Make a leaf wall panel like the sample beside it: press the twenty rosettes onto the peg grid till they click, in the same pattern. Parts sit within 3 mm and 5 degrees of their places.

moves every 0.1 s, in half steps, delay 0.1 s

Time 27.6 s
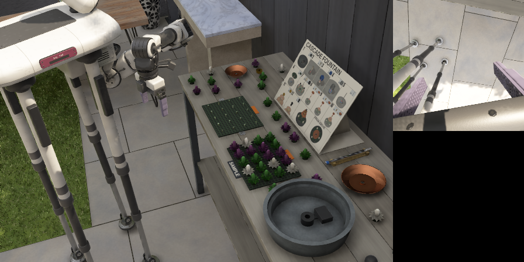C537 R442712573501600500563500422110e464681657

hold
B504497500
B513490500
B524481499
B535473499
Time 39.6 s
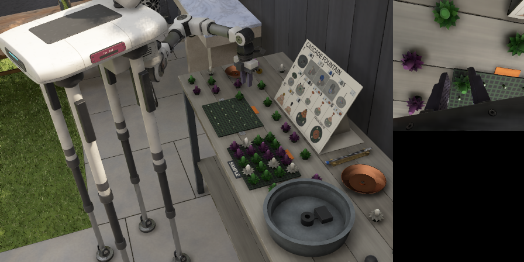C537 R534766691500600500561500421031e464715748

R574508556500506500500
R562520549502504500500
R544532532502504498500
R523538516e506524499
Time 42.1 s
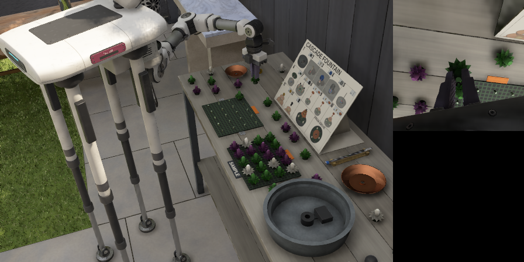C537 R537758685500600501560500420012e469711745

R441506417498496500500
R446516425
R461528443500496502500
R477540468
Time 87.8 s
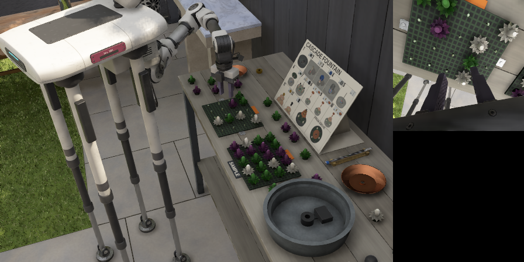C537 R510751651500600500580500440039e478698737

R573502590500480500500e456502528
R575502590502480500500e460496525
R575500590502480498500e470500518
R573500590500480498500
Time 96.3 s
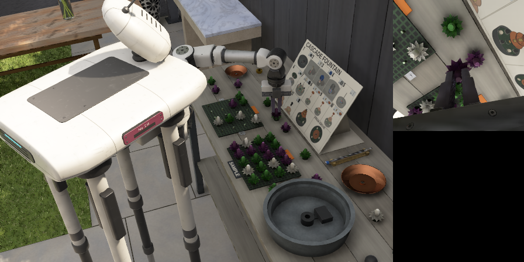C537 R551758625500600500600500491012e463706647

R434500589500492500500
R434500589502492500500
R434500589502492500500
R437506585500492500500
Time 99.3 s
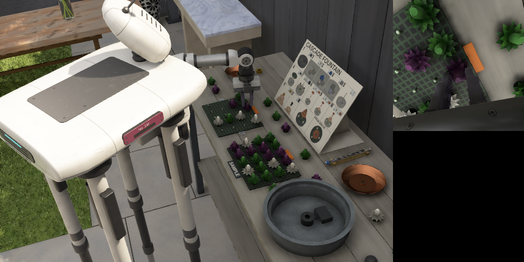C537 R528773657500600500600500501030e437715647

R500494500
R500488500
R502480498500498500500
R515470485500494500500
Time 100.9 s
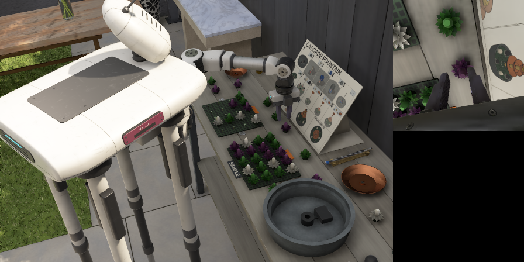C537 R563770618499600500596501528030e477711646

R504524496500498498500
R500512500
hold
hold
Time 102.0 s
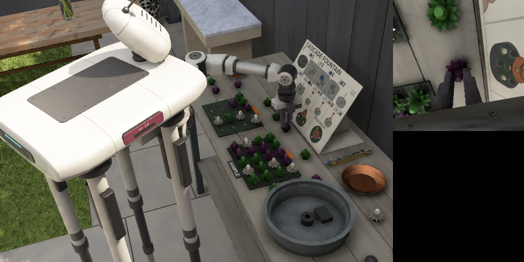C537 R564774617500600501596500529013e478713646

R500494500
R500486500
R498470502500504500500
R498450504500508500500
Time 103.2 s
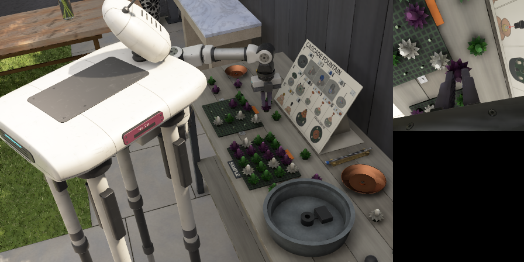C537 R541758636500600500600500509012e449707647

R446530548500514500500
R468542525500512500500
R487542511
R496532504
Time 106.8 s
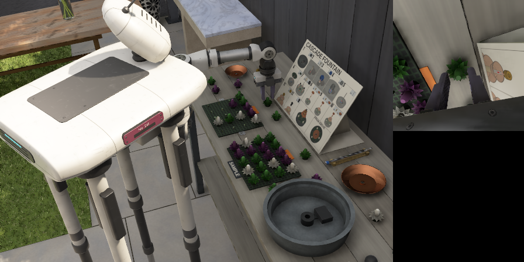C537 R551773666500600500598500519030e462717649

Re496502500
hold
R500500500
R500498500500500500470
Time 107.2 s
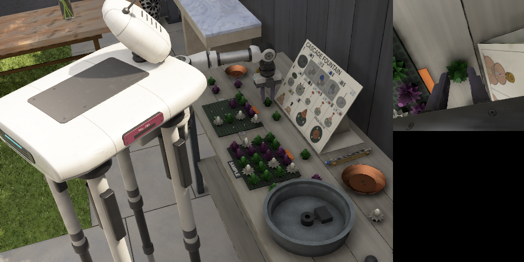C537 R551774666500600501598500518030e462717649

R500500500
hold
hold
hold
hold
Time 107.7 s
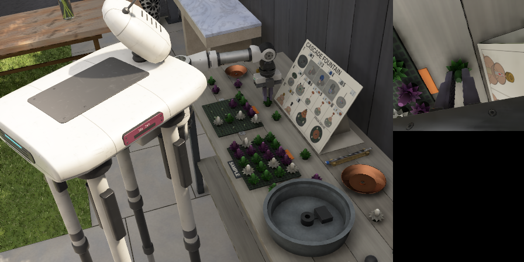C537 R551774666500600501598500518012e462717649

R500498500
R500490500
R500478500
R498458500500502500500
R492442503500506500500
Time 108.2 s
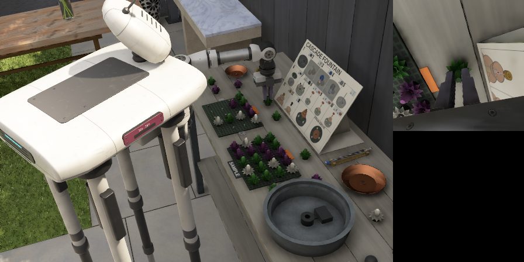C537 R551771666500600501598500518012e462715648

R465438511500508500500
R434442517500510500500
R410464525500510500500
R399486528498510500500
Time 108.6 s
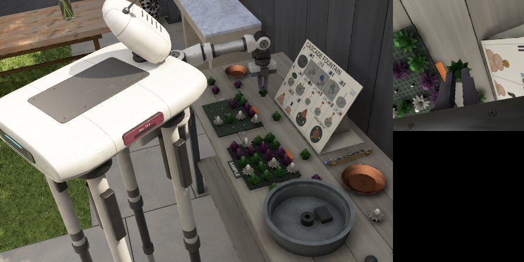C537 R542758668500600501599499512012e451709648

R395500529498510502500
R395502527500508502500
R402510526500508502500
R414520523500510500500
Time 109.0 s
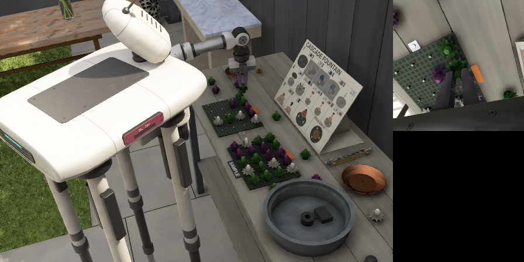C537 R520758674500600501600500506012e432710645

R443536515500508500500
R471544508500506500500
R490538503
R498524502
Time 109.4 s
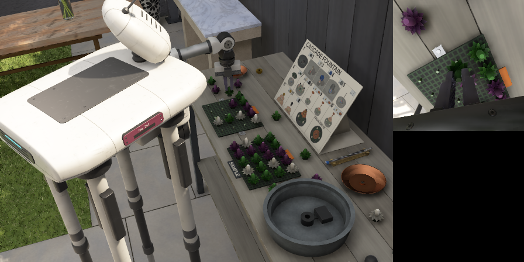C537 R509765677500600500600500500012e425715643

R500512500
hold
hold
hold
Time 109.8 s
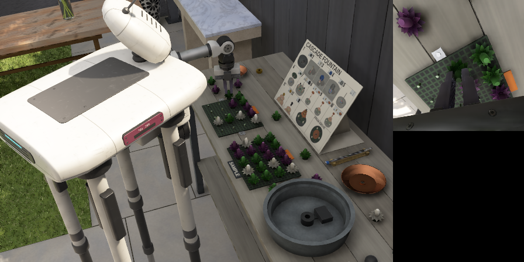C537 R509768677500600500600500500012e425716643

R500506500
R498512500
R498520500
R500524500
R500526500
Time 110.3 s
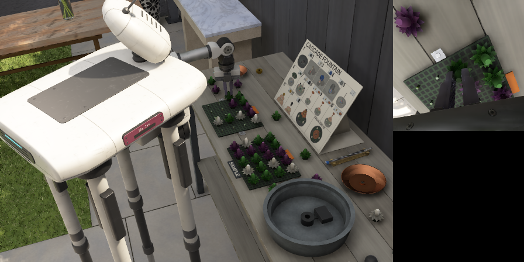C537 R509771677500600500600500500012e424717643

R500524500
R500520500
hold
hold
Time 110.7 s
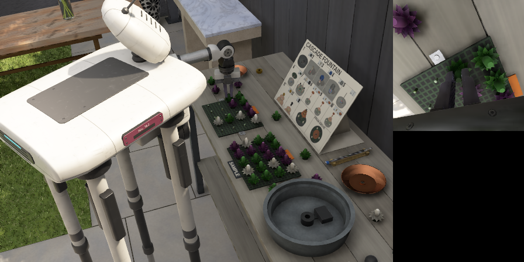C537 R509772677500600501600500500012e425718643

R500510500500500502518
R500504500
R500500500
hold
R500498500
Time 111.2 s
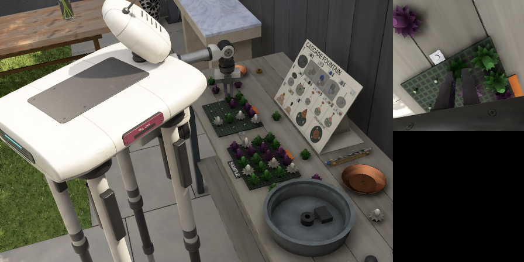C537 R509772677500600501600500500018e425718643

R500496500
R500490500
R500482502
R505472514
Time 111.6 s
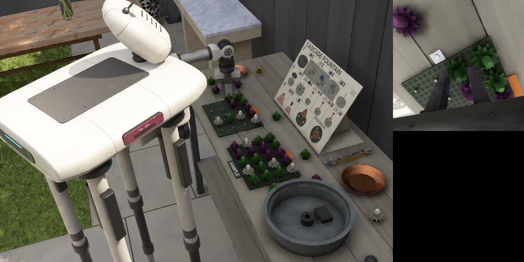C537 R509771677499600501600501500030e425716643

R512466529
R521474556500498500500
R532486579
R537496591500498500500
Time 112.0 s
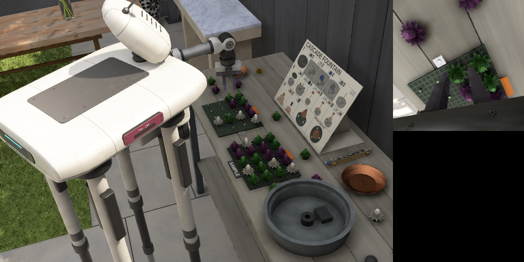C537 R512765686500600500600500501030e433714645

R536502593
R533510587502498500500
R528522575502496500500
R520534550
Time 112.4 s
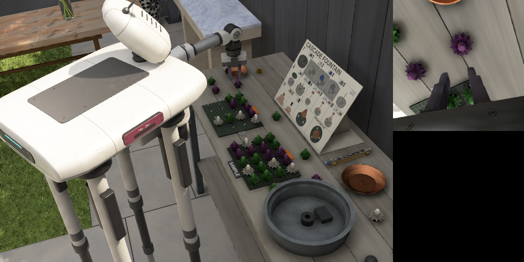C537 R519766704499600500600501502030e450715648

R510540527
R503534510
R502522502
R502512500
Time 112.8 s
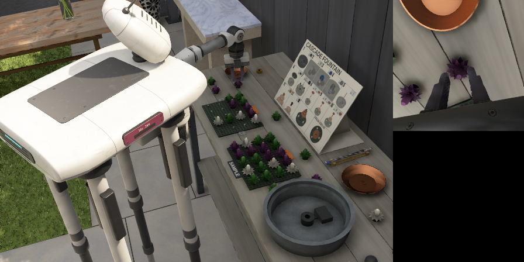C537 R521773709499600500600501503030e454719649

R500504500
hold
hold
R500500500500500500470
hold
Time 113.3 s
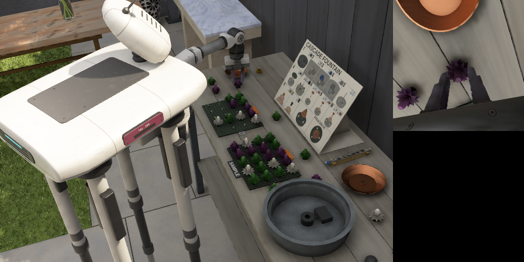C537 R521774709500600500600500503030e454719649

hold
hold
hold
hold
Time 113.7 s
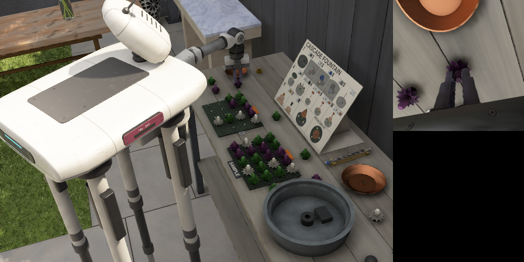C537 R521774709500600500600500503012e454719649

R500494500
R500486500
R500468498
R500448496
R498436478500502500500
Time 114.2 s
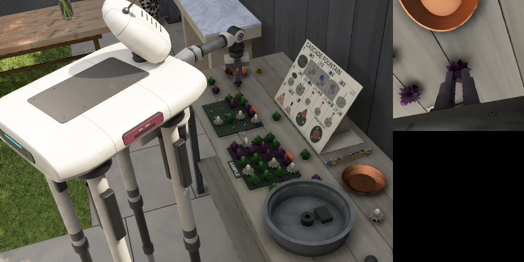C537 R521769709500600500600500503012e454716649

R494436447
R491452417
R488476399e429494490
R489494391498502500500
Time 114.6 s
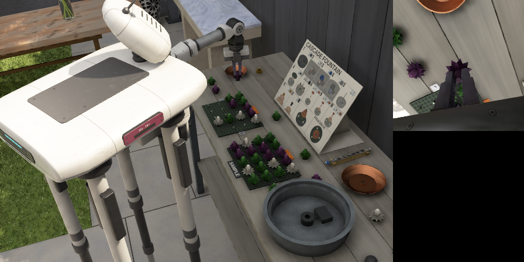C537 R520758696499600501600501502012e442711647

R489502389
R489502387
R489502387
R491506391498502500500
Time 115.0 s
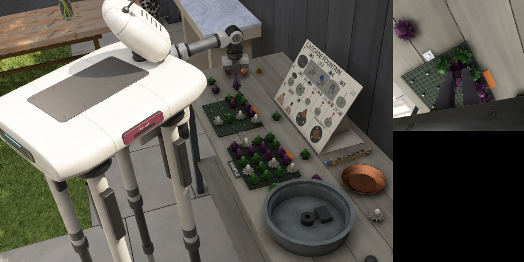C537 R518758673500600501600500501012e431710644

R492516399
R492530421
R494544453
R498544480498502500500
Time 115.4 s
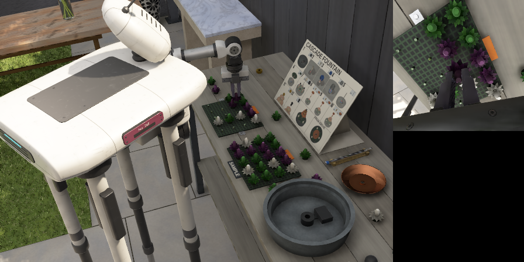C537 R516762655500600501600500501012e426713643

R501532492
R500518498
hold
hold
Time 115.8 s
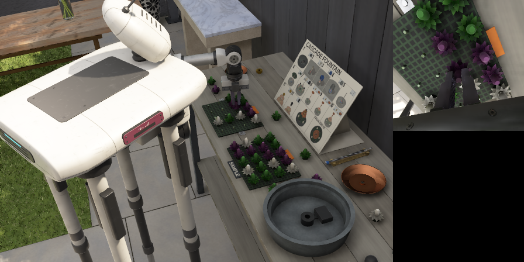C537 R516768653500600501600500500012e426715643

hold
R500506502
R500514502
R500522502
R500524500
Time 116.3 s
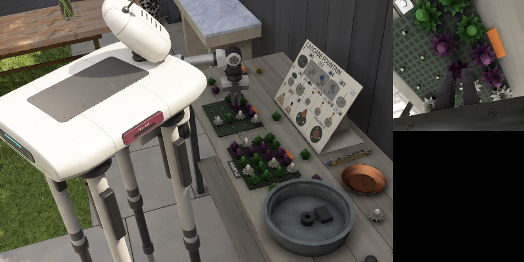C537 R516770654500600501600500500012e426716643

R500526500
R500524500
R500520500
hold
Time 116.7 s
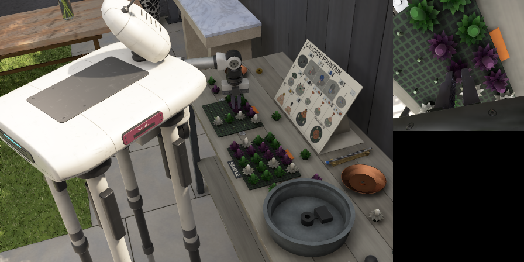C537 R516773653500600501600500500012e425717643

hold
R500512502498500500518
R500504502
R500500502
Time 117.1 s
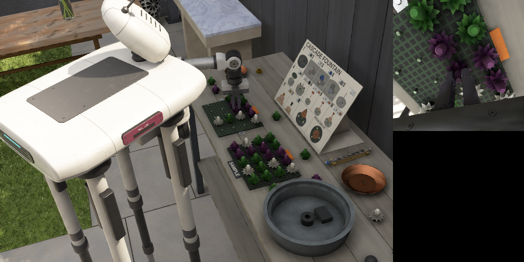C537 R516773653500600500600500500012e425717643

hold
R500498502
R500496502
R500488500
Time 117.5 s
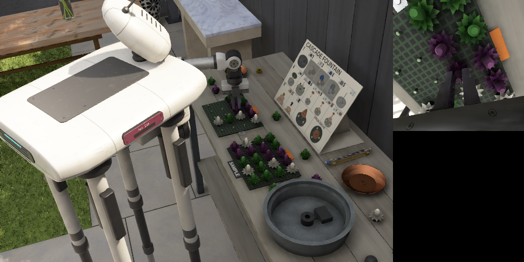C537 R516773654500600500600500500028e425717643

R504478498500498500500
R523468492500496500500
R546466484500494500500
R575476472500492500500
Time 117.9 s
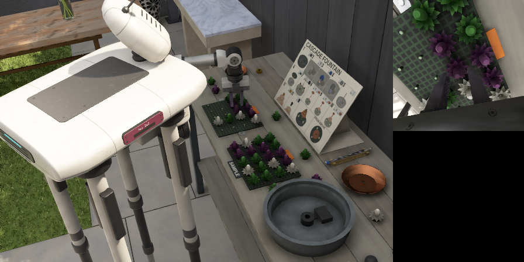C537 R519767652500600500600500502030e430714644

R595490464500490500500
R606498461500490500500
R608502461500492500500
R603506462500492500500
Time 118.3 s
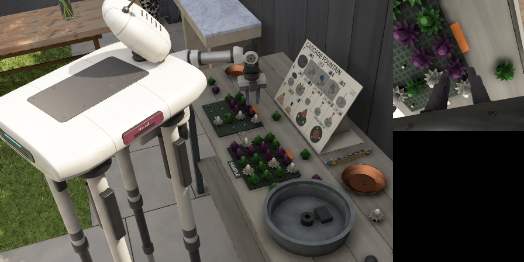C537 R542765644500600500600500509030e451712648

R593514466500492500500
R568530474500492500500
R539542485500494500500
R516538495500496498500
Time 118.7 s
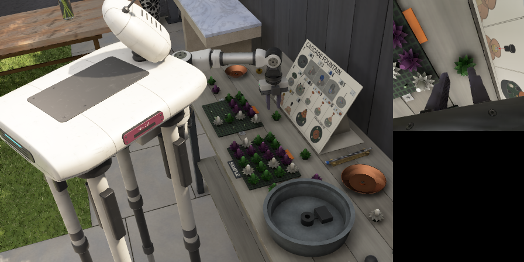C537 R556770638499600500599501514030e467714648

R504526498
R500514500
R500504500
hold
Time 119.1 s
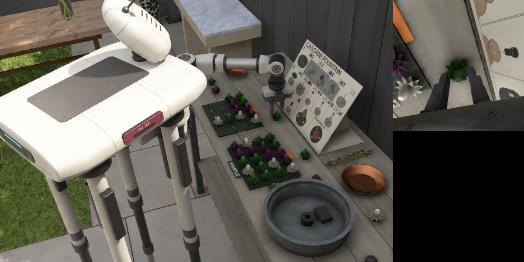C537 R557774638500600500599500515030e467715648

hold
R500500500500500500470
hold
hold
hold
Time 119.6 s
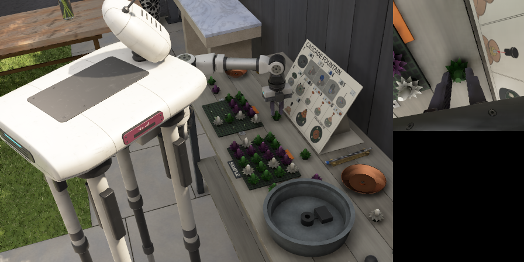C537 R557774638500600500599500515013e467715648

hold
hold
R500498500
R500490500
R498476500
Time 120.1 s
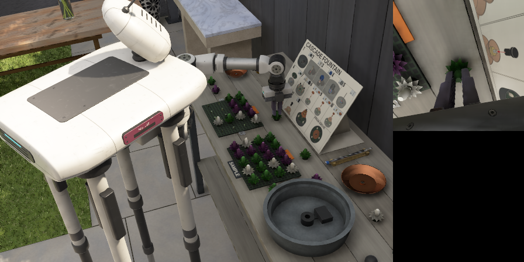C537 R557774638500600500599500515012e467715648

R496454500500504500500
R488436497500508500500e492474497
R459434491500508500500e464472499
R425446480500508500500e432478500
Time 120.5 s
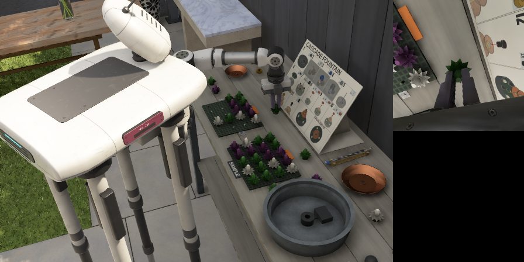C537 R554762637500600500599500511012e463710648

R402468474500508500500
R392490471500510502500
R394508473500510502500
R404520474498508502500
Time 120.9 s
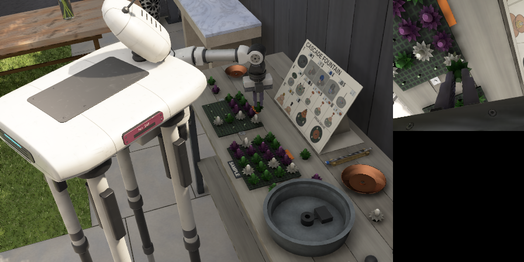C537 R532759632500600501600500504012e443709647

R435536481498506502500
R465548489498506502500
R486544497500504500500
R496530500
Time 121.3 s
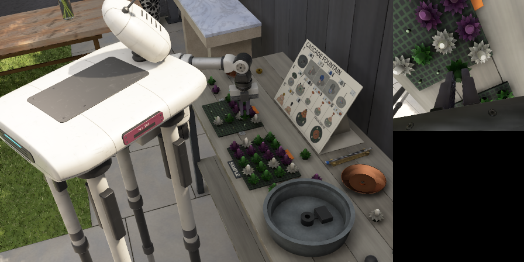C537 R523767629500600500600500500012e433713645

hold
hold
hold
R500506500
R500514500
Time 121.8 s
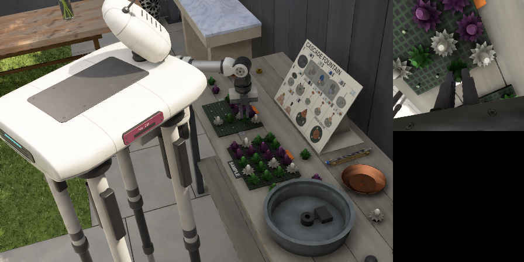C537 R523768629500600501600500500012e433714645

R500520500
R500524500
R500526500
R500526500
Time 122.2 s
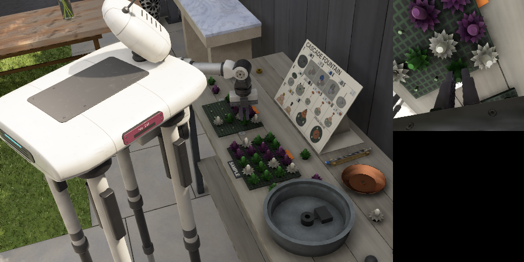C537 R523773629500600501600500500012e433716646

R500522500
hold
hold
R500512500498500502526
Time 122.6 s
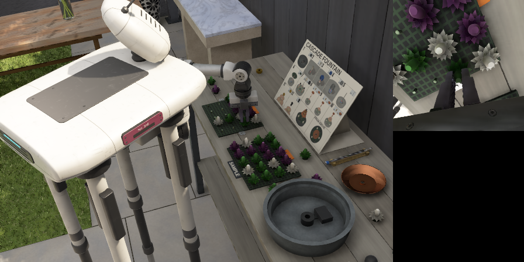C537 R523773629500600501600500500012e433717646

R500504500
R500502500
hold
R502500500
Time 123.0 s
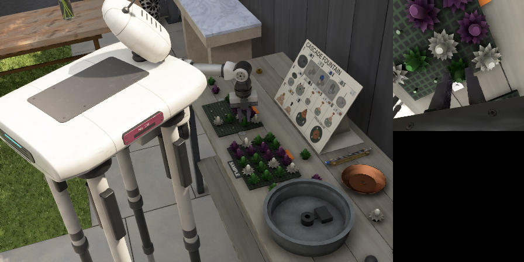C537 R523773629499600500600501500037e434717646

R502496500
R500486500
R500476500
R502456498
